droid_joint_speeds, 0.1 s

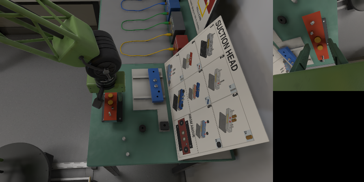R joints -3 27 114 0 39 -72, 735 31 83, 0 0 -100, -97 26 0, 56. Torso joints 537. Base. Camera 726 -272 674, 16 45 -88, 95 -30 2

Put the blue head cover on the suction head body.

[-0.04, 0.12, -0.46, 0.00, 0.34, 0.00, 0.46, -0.001, 0.000, 0.000, 0.00]
